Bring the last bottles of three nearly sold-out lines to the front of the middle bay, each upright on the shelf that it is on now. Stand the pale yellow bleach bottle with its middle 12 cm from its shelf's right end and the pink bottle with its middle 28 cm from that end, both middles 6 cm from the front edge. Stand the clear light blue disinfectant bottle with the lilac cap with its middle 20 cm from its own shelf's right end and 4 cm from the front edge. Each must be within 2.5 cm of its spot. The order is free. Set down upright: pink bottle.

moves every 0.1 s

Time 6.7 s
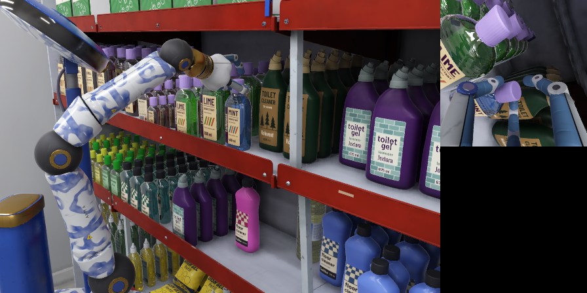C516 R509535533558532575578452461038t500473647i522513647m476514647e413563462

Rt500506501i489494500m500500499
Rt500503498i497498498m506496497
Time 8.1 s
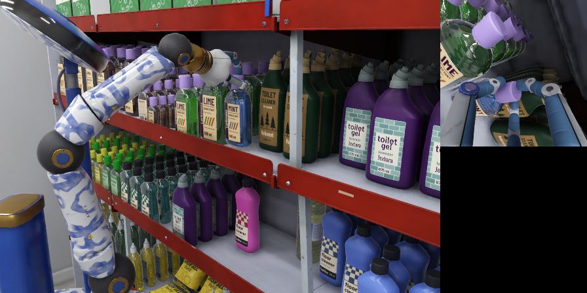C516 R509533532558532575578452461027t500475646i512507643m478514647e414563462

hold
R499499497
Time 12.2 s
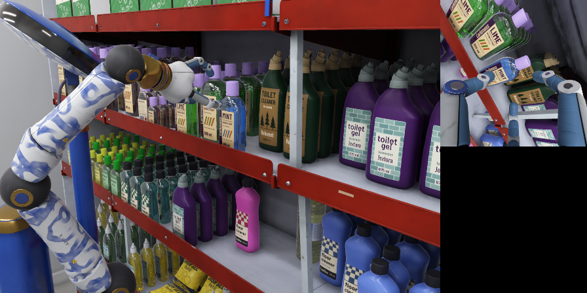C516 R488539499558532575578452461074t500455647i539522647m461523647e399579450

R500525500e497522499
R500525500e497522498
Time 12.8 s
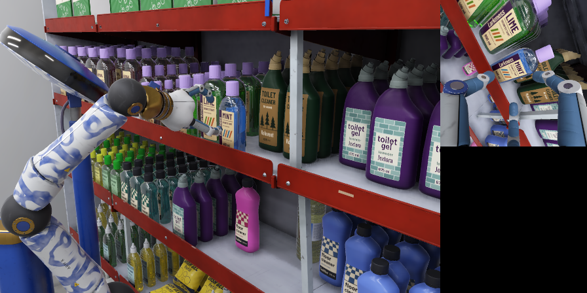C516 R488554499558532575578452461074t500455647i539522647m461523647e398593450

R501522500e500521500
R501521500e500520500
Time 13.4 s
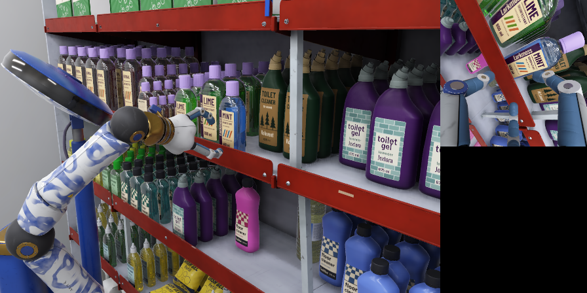C516 R488568499558532575578452461074t500455647i539522647m461523647e398607450

R500520500e501520500
R500521500e500521500
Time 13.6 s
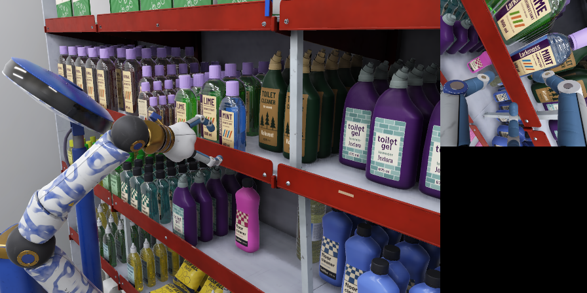C516 R488572499558532575578452461074t500455647i539522647m461523647e398611450

R500520500e500520500
R500519500e501520500
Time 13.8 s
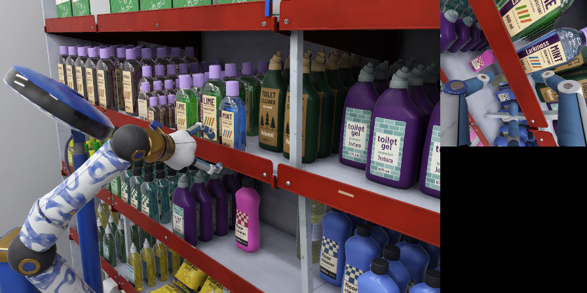C516 R488577499558532575578452461074t500455647i539522647m461523647e398616450

R500521500e500520500
R500521500e500520500
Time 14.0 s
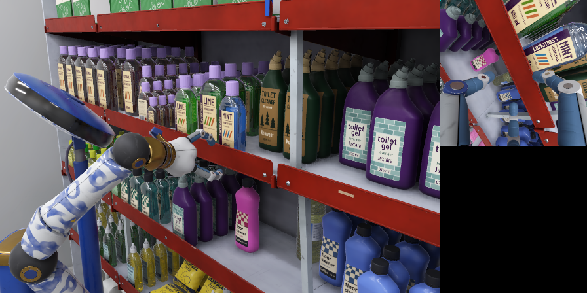C516 R488582499558532575578452461074t500455647i539522647m461523647e398620450

R500519500e501520501
R500520500e501520501
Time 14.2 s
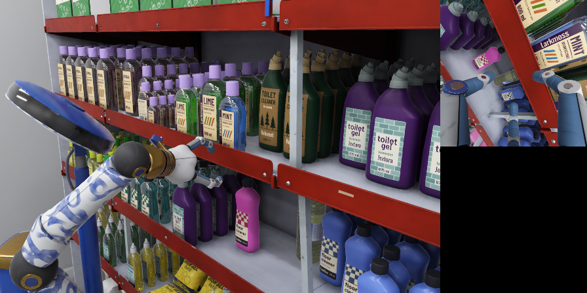C516 R488586499558532575578452461074t500455647i539522647m461523647e398625450

R500521500e500521500
R500521500e500521500
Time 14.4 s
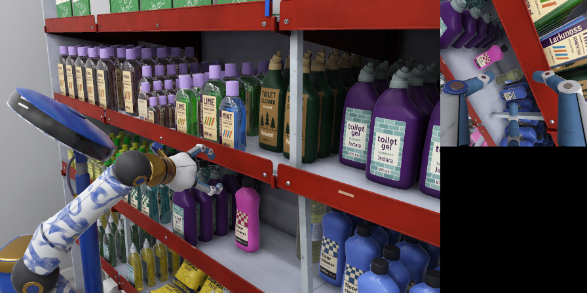C516 R488591499558532575578452461074t500455647i539522647m461523647e398629450

R500520500e501521500
R500521500e501521500
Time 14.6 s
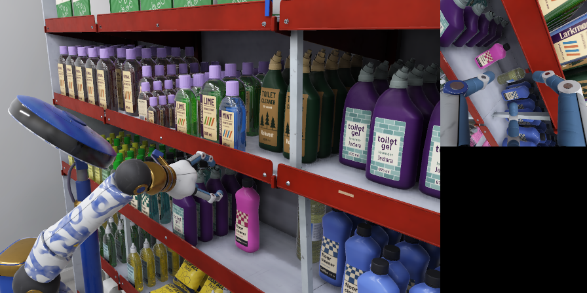C516 R488595499558532575578452461074t500455647i539522647m461523647e398634450

R500522500e500521500
R500521500e500521500
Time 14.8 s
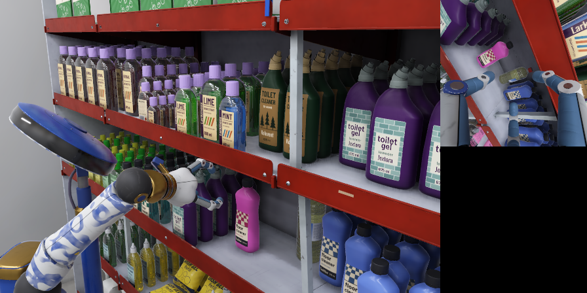C516 R488600499558532575578452461074t500455647i539522647m461523647e398639450

R500521500e500521500
R500521500e501520500
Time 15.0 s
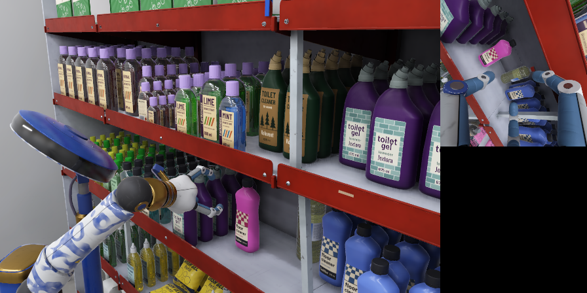C516 R488604499558532575578452461074t500455647i539522647m461523647e398643450

R500520500e501520500
R500519500e501520500
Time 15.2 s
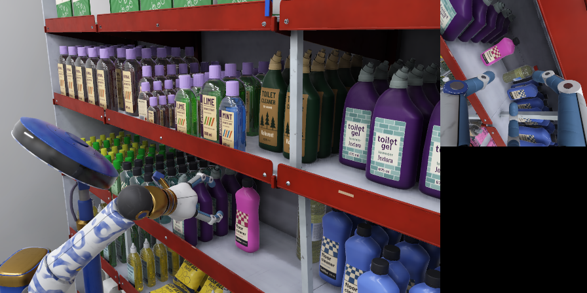C516 R488609499558532575578452461074t500455647i539522647m461523647e398648450

R500518500e502519501
R500515500e505518502
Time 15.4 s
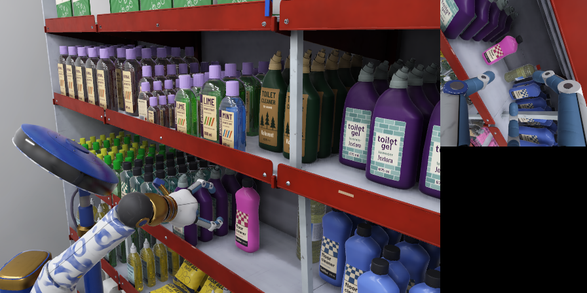C516 R488613499558532575578452461074t500455647i539522647m461523647e398652450

R501510500e504513501
R500506499e501507500
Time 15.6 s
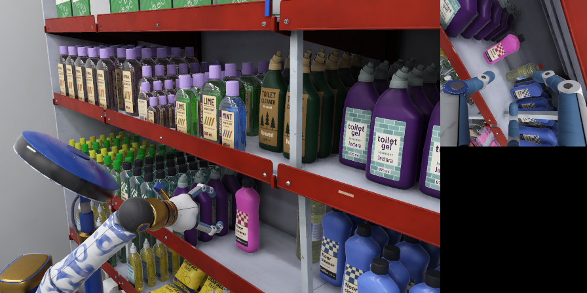C516 R488615499558532575578452461074t500455647i539522647m461523647e399655450

R500504499
R500502500
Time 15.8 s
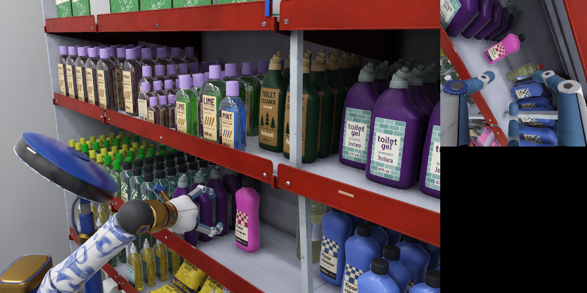C516 R488616499558532575578452461074t500455647i539522647m461523647e399656450

hold
hold
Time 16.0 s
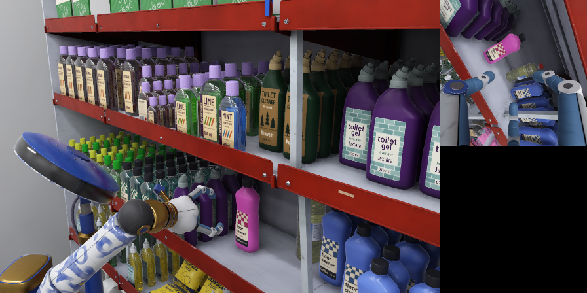C516 R488616499558532575578452461074t500455647i539522647m461523647e399656450

R509504498t500498500i501501500m499501500
R520508496501500501500t500493500i506504500m494504500
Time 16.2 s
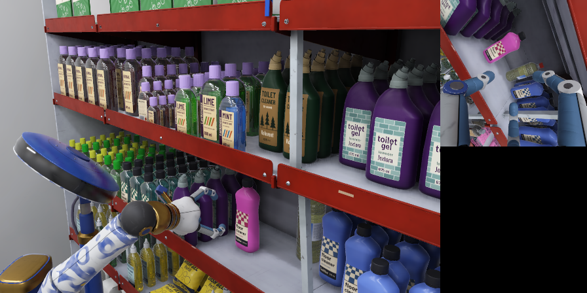C516 R491617498557532575578452460076t500454647i539523647m460523647e399656450

R532512497502501502500t500488500i511506500m489506500
R541515498504503503500t500484500i515508500m486508500
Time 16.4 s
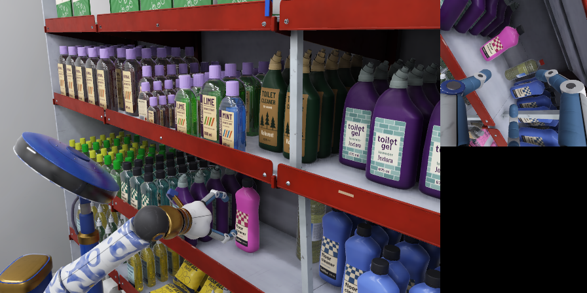C516 R498620498558532575579455459091t500446647i546526647m454527647e402655450

R547516501505504504500t500482500i516509500m484509500
R548516504507504504500t500484500i516510500m484509500
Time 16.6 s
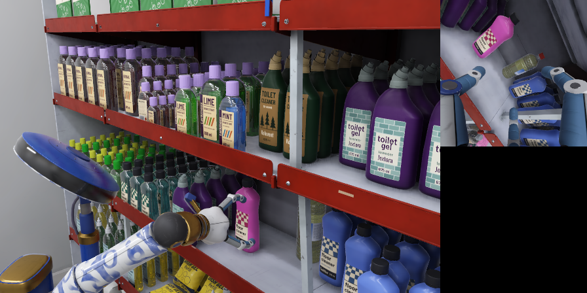C516 R509623498558530575579459455113t500435647i556532647m444532647e407653451

R547516509508505505500t500481500i516510500m484510500
R547515513509506506500t500487500i513508499m487507499
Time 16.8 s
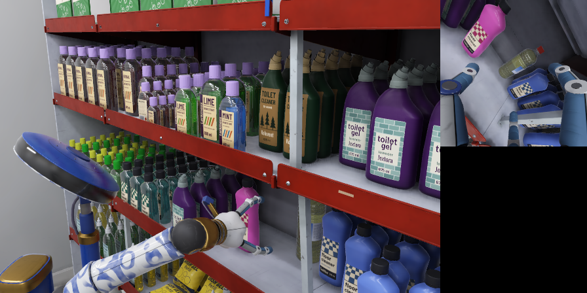C516 R519627500560528575580466450137t500424647i566538647m434538647e412651453

R546515518511507507500
R544514521512507508500t500496499
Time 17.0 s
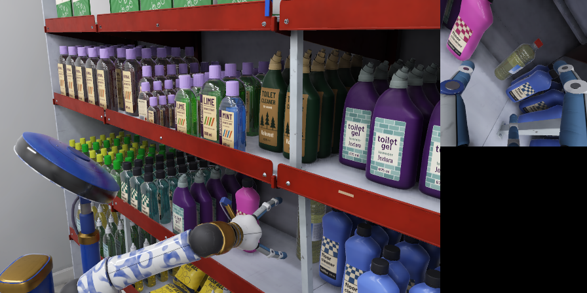C516 R529630505561525575579475443142t500420647i570541646m429540647e417649456

R540514525512507508500t500498499i501500500
R536515528512507507500
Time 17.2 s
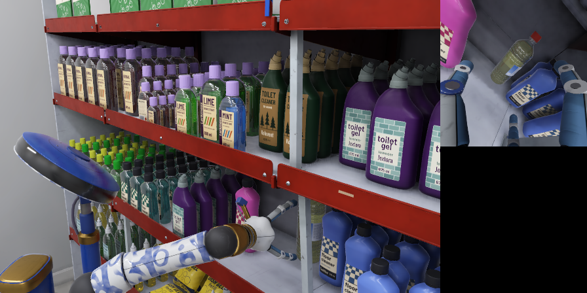C516 R538633510563523574577486438142t500418646i571541646m429540646e422647460

R528513526511507506500
R521511523509505506500
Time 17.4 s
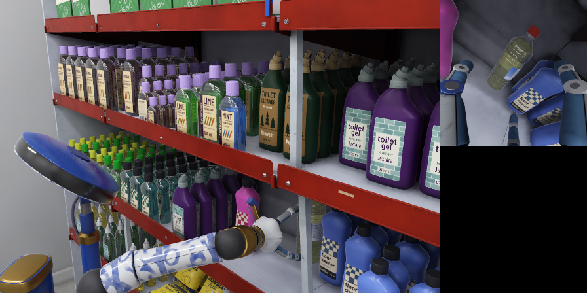C516 R544635516566521573575494434142t500418646i571541646m429540646e426647462

R514507518506504504500
R508504512504503502500
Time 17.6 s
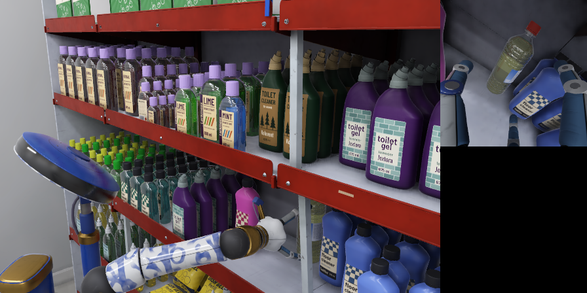C516 R547637519567520572573499432142t500418646i571541646m429540646e428646464

R503502506
hold
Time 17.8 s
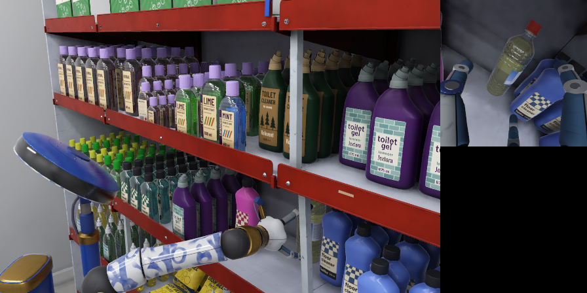C516 R547637520567519571573500431142t500418646i571541646m429540646e428646465

hold
hold
hold
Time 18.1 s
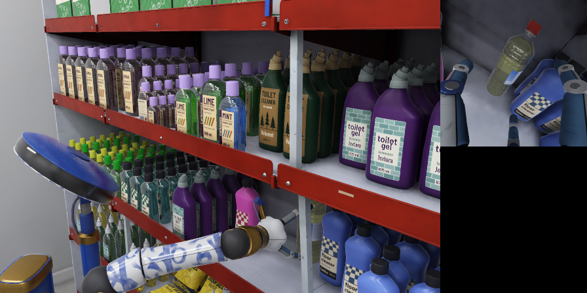C516 R547637520567519571573500431142t500418646i571541646m429540646e428646465

R503501506500503500500t500504500i497498500m503499500
R507504513500506500500t500504502i495497502m505498502
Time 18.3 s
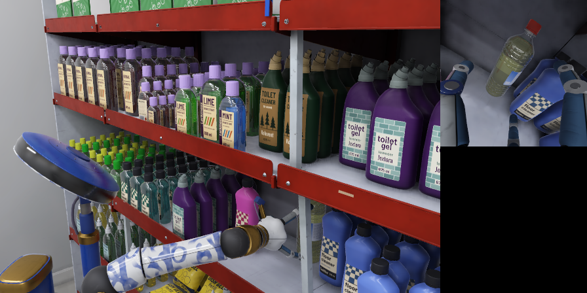C516 R548638522569519569571500429142t500420646i569540647m431540647e428646465

R512507521500510500500t500510503i488493504m512493504
R516509525500513500500t500502501i498499501m502499501
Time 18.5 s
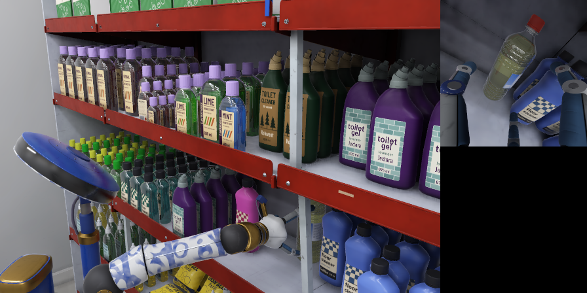C516 R551639527575519563565500424133t500425648i564537649m436537649e429646466

R519509526500511500500t500507501i491495502m509495502
R522508525501508500500t500496498i504503497m495503497
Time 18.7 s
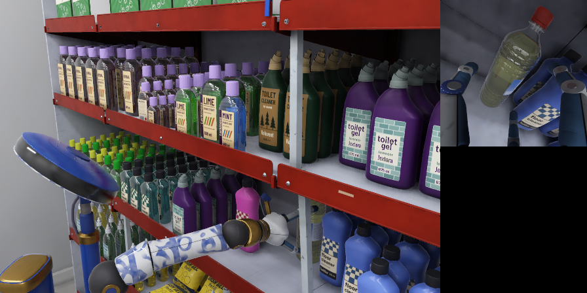C516 R556641532579520558559500419128t500427648i562536649m438536649e431646470

R524506522501505500500t500502500i497498500m503498500
R525505520t500495498i506504497m494504497
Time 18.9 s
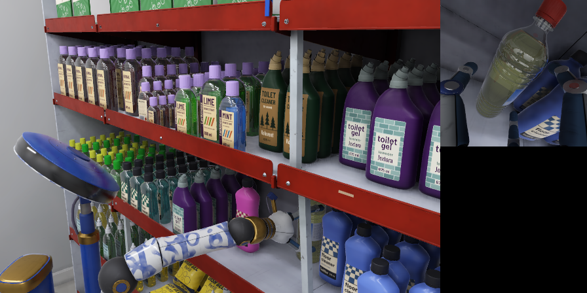C516 R562642537581519555556501417131t500425648i563536648m437536648e436646474

R521504515i504502499
R516503511
